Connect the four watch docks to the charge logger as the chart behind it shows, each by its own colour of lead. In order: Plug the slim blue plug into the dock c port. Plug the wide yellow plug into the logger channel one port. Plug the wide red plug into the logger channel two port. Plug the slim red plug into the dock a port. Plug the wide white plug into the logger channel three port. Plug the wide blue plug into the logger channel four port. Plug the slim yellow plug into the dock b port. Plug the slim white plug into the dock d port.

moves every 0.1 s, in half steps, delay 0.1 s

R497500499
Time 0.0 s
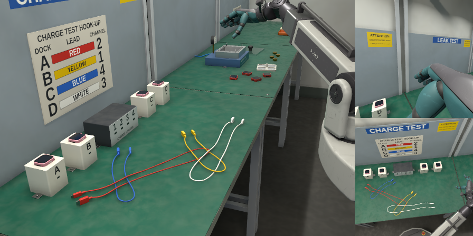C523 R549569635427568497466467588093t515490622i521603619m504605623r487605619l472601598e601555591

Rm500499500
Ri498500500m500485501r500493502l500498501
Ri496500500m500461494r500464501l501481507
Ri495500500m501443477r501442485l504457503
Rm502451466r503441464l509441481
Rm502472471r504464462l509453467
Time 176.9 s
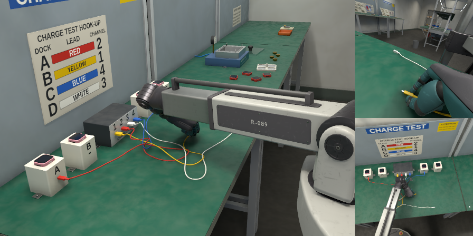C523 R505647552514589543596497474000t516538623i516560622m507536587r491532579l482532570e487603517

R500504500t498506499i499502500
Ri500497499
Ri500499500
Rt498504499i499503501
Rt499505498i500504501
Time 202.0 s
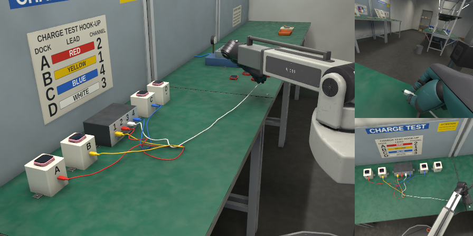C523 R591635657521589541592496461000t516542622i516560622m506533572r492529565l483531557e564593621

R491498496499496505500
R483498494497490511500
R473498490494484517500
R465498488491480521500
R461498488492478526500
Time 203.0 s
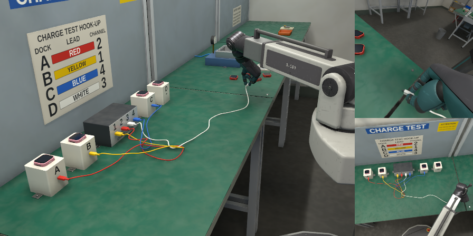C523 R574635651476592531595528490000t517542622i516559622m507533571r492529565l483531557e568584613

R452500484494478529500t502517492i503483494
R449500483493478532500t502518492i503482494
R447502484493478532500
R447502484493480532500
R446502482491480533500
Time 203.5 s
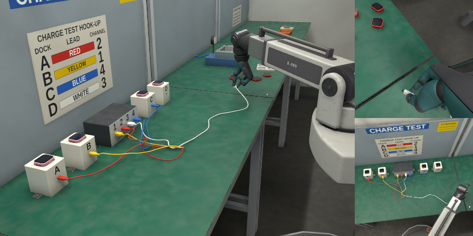C523 R559635646446582518584554506000t518542622i517559622m507533571r492529564l483531557e572581610

R443502482490480531500
R442502483489480529500
R440502484487480530500
R440504484486480531500
R442504483486480531500
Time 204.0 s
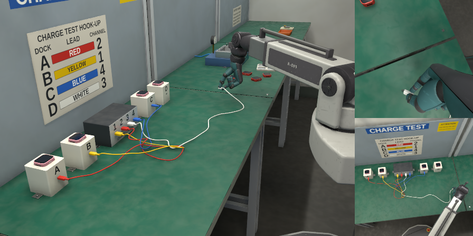C523 R542635641423564498563576513000t518542622i517559622m507533571r492529564l483531557e573583612

R442504483487480530500
R441504485486480529500
R441504485484478528500
R443504484485478530500
R443506484485480530500
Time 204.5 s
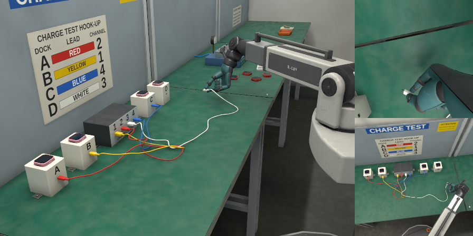C523 R526634636412540475538592512000t518542622i517559622m507533571r492529564l483531557e571589618

R443506484485480530500
R444506486486478529500
R446506487489478529500
R450506489490482527500
R454506492491486524500
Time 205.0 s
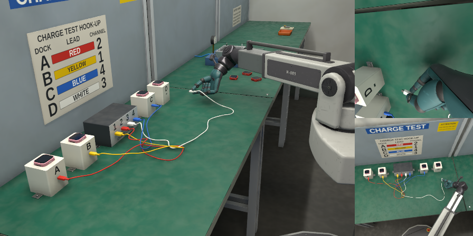C523 R511635631412511455510599505000t518542622i517559622m507533571r492529564l483531557e565599626

R460504498495490515500
R465502504497496506500
R479500503t502515494i502484495
Rt501509496i501490497
R497500499500500500500t500508497i500492498
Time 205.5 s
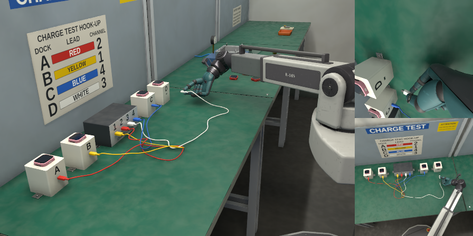C523 R503635631414501449500600502000t518542623i517559622m507533571r492529564l483531557e559604631

hold
Rm500499500
R497502502
R483508507503500501500
R469512513
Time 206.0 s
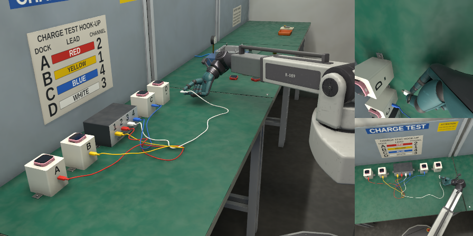C523 R502635632414501449500600502000t517541623i516559622m507533571r492529564l483531557e559604631

R462514517504500500500
R460516518
R465514515503500501500
R472510511503500501500
hold
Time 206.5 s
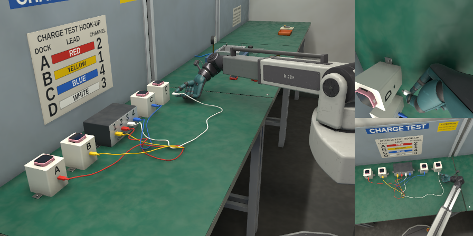C523 R493639636414502449499600505000t517541623i516559622m507532571r492529564l483531557e550608635

R496502500
hold
hold
R494502501505508504500
R489504504507514508500
R488502502504510507500t500510496i501492498
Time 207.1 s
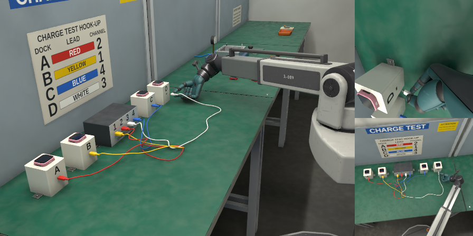C523 R492639637413501451498600507000t517541623i516559622m507532571r492529564l483531557e549608635

R489500504t500509496i501493498
R489500504
R490500503
R493500500i501492498
R495500499
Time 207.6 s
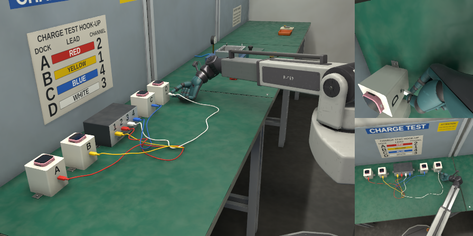C523 R489640638411499455495599509000t517542622i516560622m507532571r492529564l483531557e548610634

R495500499
R495500499
R495500499500498500500
R495500499500496500500
R495500503500490500500
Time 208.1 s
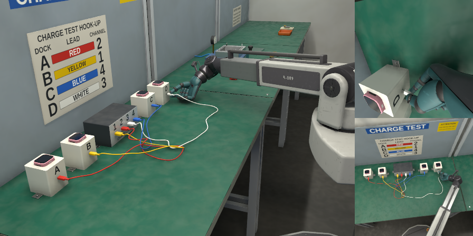C523 R488640638411499454495599509000t517542622i516560622m507532571r492529564l483531557e547610634

R493498508500484500500
R493498511500480500500t501510497i502489497
R493500511500478500500t502511496i502487497
Rt503513495i503485496
R495500503500496500500t503516493i502484495
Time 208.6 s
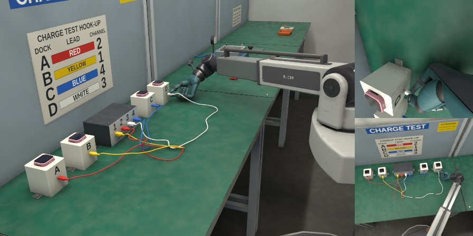C523 R487639639419499441494599508000t516542622i516560622m506532571r492529564l483531557e544610642

Rt503519492i502484495
Rt503520491i503483494m500500499
R495500499t504523489i504480492
R494500497498504501500t504527486i505475490
R491502496497508502500t504528485i505474489
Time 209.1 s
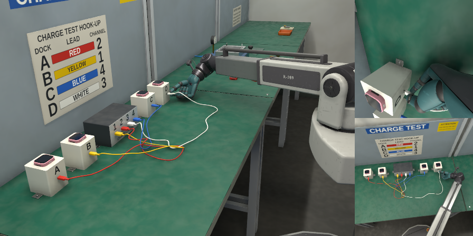C523 R487639640420499440494600508000t517542623i516558621m506533571r492529564l483531557e543610643

R491502496500510500500
R489500497503510498500
R490498499506506499500
R489496501506502499500
R487496501
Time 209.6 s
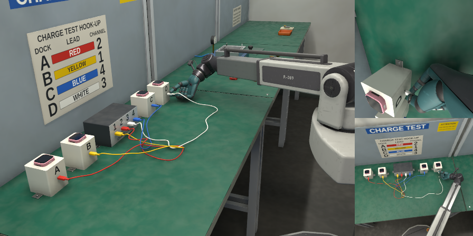C523 R487639639416500446494599509000t516542622i516559622m506533571r492529564l483531557e544609639

R486498499498502501500
R484500500493502504500t506526486
R484500500491500505500
R482500501t504528485
R482498501503502501500
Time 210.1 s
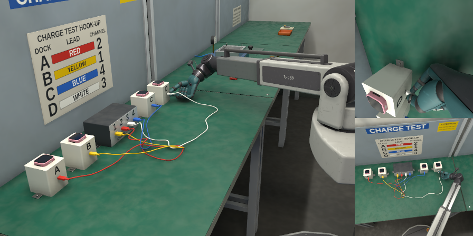C523 R486639640416498446494600506000t515543622i516559622m506533571r492529564l483531557e544610640

hold
hold
hold
R483498498498502501500t507529484i506469487
R483498498497504502500t508530482i507467485
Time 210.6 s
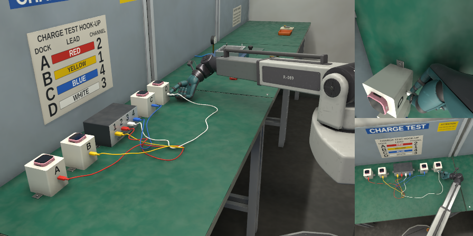C523 R486639640416499446494600507000t512544621i516560622m506533571r492529564l483531557e543610640

R482498497499506503500
R482498497504506502500t509529482
R480496498503504501500
R480494498499502503500
hold
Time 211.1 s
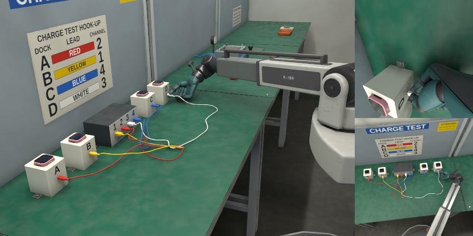C523 R485640640414498450494600507000t510547619i516562622m506533571r492529564l483531557e544610639

hold
R486496496
R491498496
R493498495
R495498496
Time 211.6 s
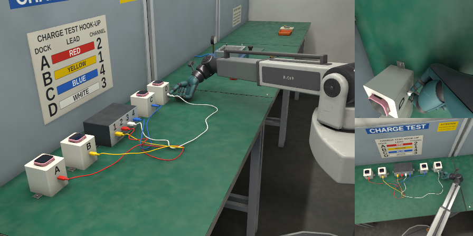C523 R485640640414497450493600506000t510548619i516562622m506533571r492529564l483531557e544611639

R497500495
R497500495
hold
hold
Rt504515493i503481495r500500499
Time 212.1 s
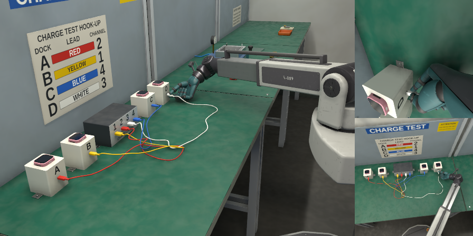C523 R486640640414497450493600507000t511547619i516562622m506533571r492529564l483531557e545611638

R495498499t500499500i500499500m500500499r500499500l499500500
Ri500501500m500500499r499500500l500500499
Rm501500500r500501500l501500500
Rt501500499i500501500m501500500r500501500l501500500
Rm500500499
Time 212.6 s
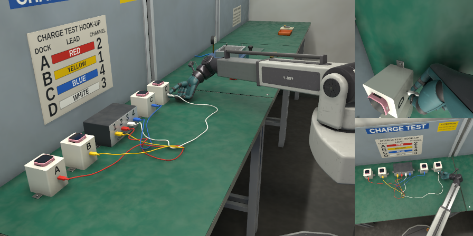C523 R485640640414497450493599507000t511545620i516564623m506533571r492529565l483531556e544611638

Rt500495500i499504500m500500501l500500501
Rt502485501i499508500m500500503r500500503l500500505
Rt503485502m500500508l500499507
Ri500502501m500500509r499501509l499501507
Ri500498500m500502509l500501505
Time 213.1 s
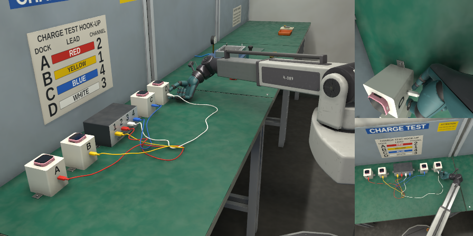C523 R485640640414497450492599507007t514531621i515572623m506533576r492529569l483530561e544611638

Ri500497500m500502507r499502506
Ri500497500m500503505r500501504l500502506
R498502501i500497500m500501503r500501503l500501506
Rm500501502
R500500500
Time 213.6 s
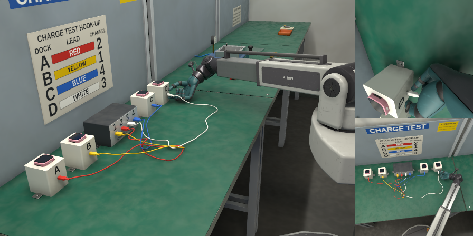C523 R485640640414497450492599507009t514528621i515568623m506536586r491531578l482532569e544611638

hold
hold
R499500498499498498500
R499498498500494496500
R500498500499492494500
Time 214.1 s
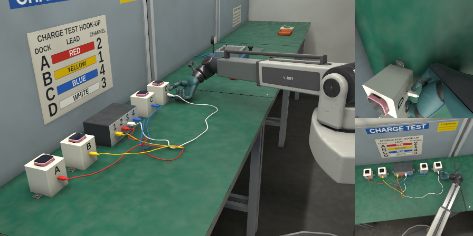C523 R485640640414497449493600506008t514528621i515567623m506536586r491531579l482532570e544611639

R500500500497492495500
R502500499498494497500
R502498499500494496500
R502498499500492496500
R500500500498492497500
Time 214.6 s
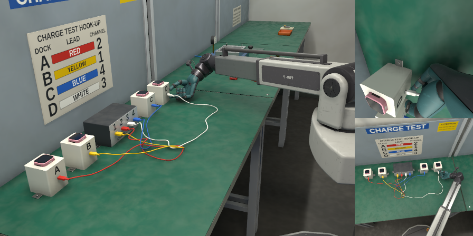C523 R486639639418501443497600505008t514528621i515567623m506536586r491531579l482532570e543609642

R499500498498494497500
R499498498500494496500
R502498499499492494500
R502498499497492495500
R502498499498492497500
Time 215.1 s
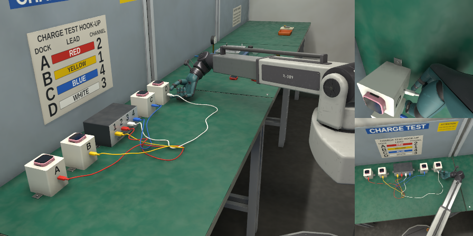C523 R487639639422503438501600503008t514528621i515567623m506536586r491531579l482532570e540608645

R500498500500494496500
hold
R499500498500498500500
R499500498
hold
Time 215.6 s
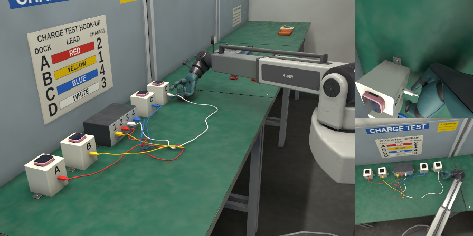C523 R487639639424504435503600502008t514528621i515567623m506536586r491531579l482532570e539607646

Ri501497500
R497500499500502500500t501504500i501494499
R499500498500504500500
R499500498500504500500
Rt500503500i499501500
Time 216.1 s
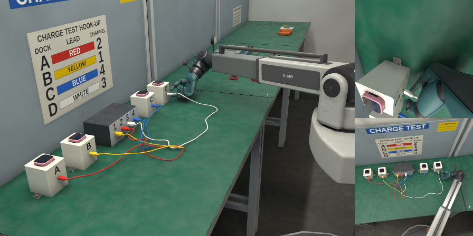C523 R487639639423504436503600502002t515532621i516562622m506536586r491531579l482532570e539607646

Rt500503501i499503501
Rt500503501
Rt500504500i500501500
Rt500505500i501497500
Rt500505500i500498500
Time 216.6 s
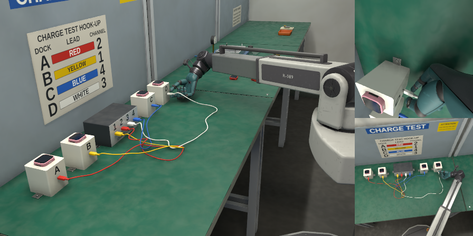C523 R487639639423504436503600502000t515536622i516564622m506536586r491531579l482532570e540607646

Rt500504500i500499500
Rt500505500i500498500
Rt500505499i501496499
Ri501495499
Rt500503499i500499500
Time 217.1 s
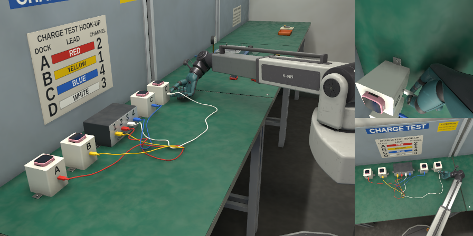C523 R487639639423504436503600502000t516540623i516561622m506537587r491531579l482532570e540607646

Rt501513495i501490498m500499498r500499497l500500499
Rt502523489i503480493m500498496r500499496l501499497
Rt503528484i505473489m500498496r500499496l502499496
Rm500498496r500499496l502499496
Rt503528485i505474489m500498496r500499496l502499496
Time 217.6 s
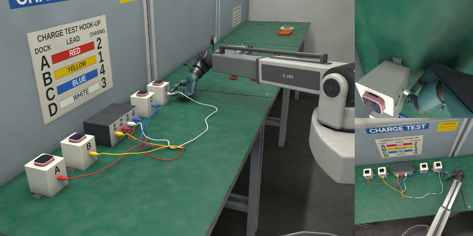C523 R487639639423504436503600502000t516542622i516558621m506537585r491530575l483531566e539607646

Rm500498496r500499496l501499496
Rm500498496r500499496l501499496
Rm500498496r500499496
Rm501498496r500499496l500500498
R497500499497502499500m501499496r500499496l500501499
R495498499
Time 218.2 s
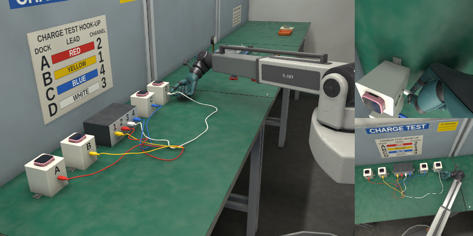C523 R487639639423504436503600502000t516542622i516558621m506535582r492529570l484529560e539607646

R493498500501504497500m500499496r500500496l500501499
R493500500503504498500
R492498502505502497500m500499496r500500497l500501499
R490496503507502496500
R489496501m500499496r500500497
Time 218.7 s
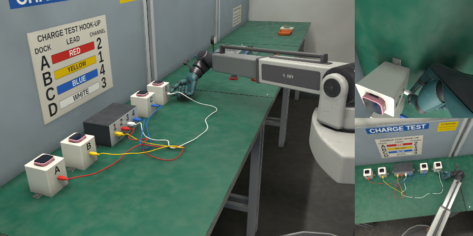C523 R487639639421506438505600503000t515542622i516559622m506535579r492528566l483531557e539606645

R487498501499500503500
R485500502493500504500t504526486m501499496
R484502500490500506500i505472488m501499496r500501498
R485504502
R484502504498502504500
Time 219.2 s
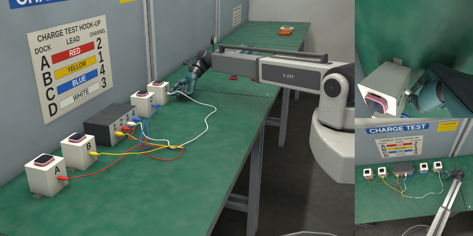C523 R486639639421503438504600500000t514543621i516560622m507535575r492528564l483531557e539607646

R483498503503502501500t507525486m500499497
R485494502506500499500
R485494502t507526486
hold
hold
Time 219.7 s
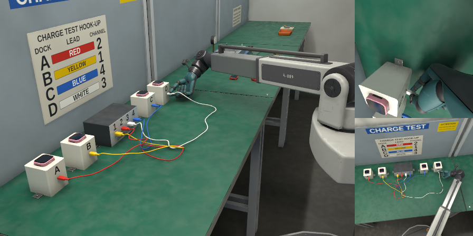C523 R486639640421504438505600501000t511545620i516561622m507534573r492529564l483531557e538607646

hold
R486498499499504505500t509528484i507466485m500498498
R485500497496508509500t509529483i507465484
R483500498497508511500
R484500500501508509500m501499498
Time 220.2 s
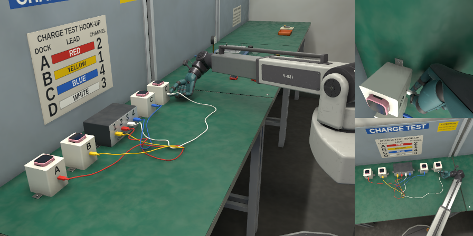C523 R485639640420501440502600499000t510546620i516562622m506534572r492529564l483531557e539608645

R487498501
R484496500499502503500
hold
hold
R490498499
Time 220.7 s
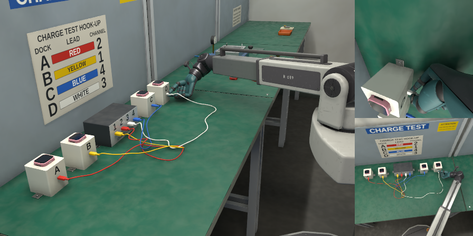C523 R485639640418498443499600498000t510546620i516562622m507534572r492529564l483531557e540609644

R496498498
R498500497
R501500497
R501500497
R501502497
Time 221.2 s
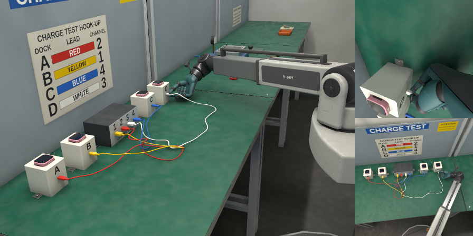C523 R485639639418498443499600498000t512545620i516561622m507534572r492529564l483531557e541610644

hold
R501500497
Rt507530482
hold
Rt505524487i505474490
Rt501508497i501491498m500500499r500500499
R499500498t500499500i501500500m500500501r500500499l499500500
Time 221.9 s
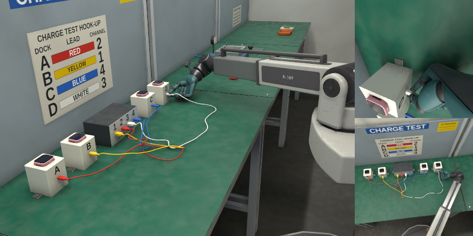C523 R485639639418498443498600498000t512545621i516561622m507534572r492529564l483531557e541610644

Ri500501500m500500499r499500500l499500500
Rm500500499r499500500l501500500
Rt500500499i499500500r500500501l501500500
Rt500498499i499502500r501500500
Rt501491500i499507501m500500504r500500503l500500502
Rt502486501i500508501m500501505r499501506l500500508
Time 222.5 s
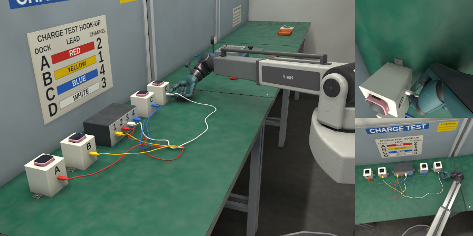C523 R485639639418498443498600498000t512542621i516564622m507534572r492529565l483531556e541610644

Rt502489501i500505500m500500508l500500510
Rt502494501i500501500m500501506l500500505
R501498502i500498500r500501503l500500505
R517496509m500501503r500501503l501500505
R532492516i500497500m499501503r500501503
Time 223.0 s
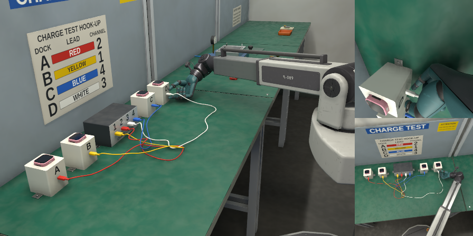C523 R486639639418498443498600498009t515528622i515570623m507535581r492530572l482531565e541610644

R550476515m499501505r500501503l500501502
R562458508501500502500r500500502l500501502
R557444495507496500500r500500502
R547440485514492501500l500501502
R537448481522488501500
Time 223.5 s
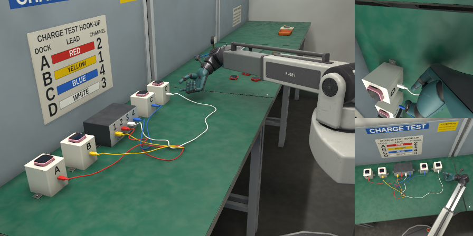C523 R499631642418499442498600501008t515528622i515567623m506536586r492531578l482531569e553602645

R532458484528484500500l500501501
R530460485531482501500
R530462485531482501500
R530462485530482499500
R531462487530482499500
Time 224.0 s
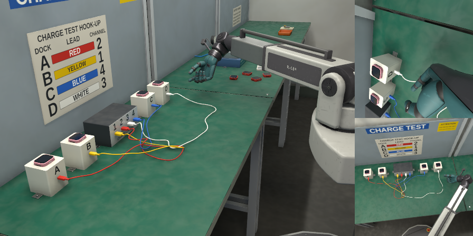C523 R510619637427514433495597526008t515528622i515567623m506536587r492531578l482532570e560587638

R530462485530482496500
R530460485530482496500
R530460483529482497500
R531460482528480496500
R531460482528480496500
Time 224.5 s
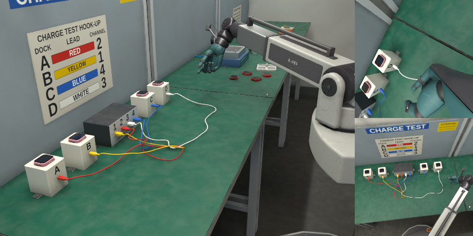C523 R519609633439536429491585551008t515528622i515567623m506536587r492531578l482532570e565572630

R530460485528480496500
R527466487525482495500
R523472487520486495500
R515478489516490496500
R509484492510492497500
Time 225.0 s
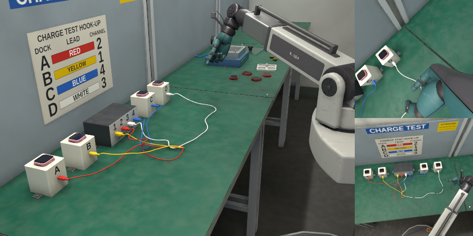C523 R529600629453556431485571568008t515528622i515567623m506536587r492531578l482532570e569560621

R504492495
R499498498502498499500
hold
hold
hold
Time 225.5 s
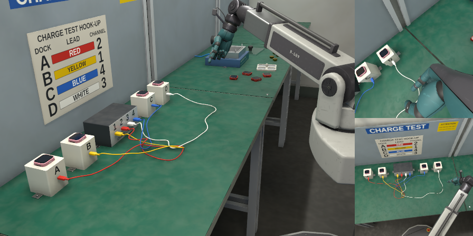C523 R530598628457560433483568571008t515528622i515567623m506536587r492531578l482532570e569557619

hold
hold
hold
hold
hold
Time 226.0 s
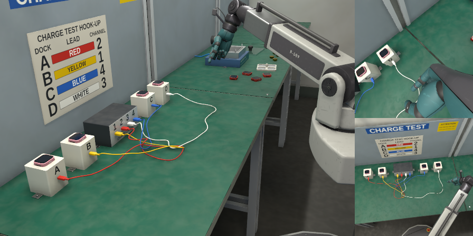C523 R530598628457560433483568571008t515528622i515567623m506536587r492531578l482532570e569557619

hold
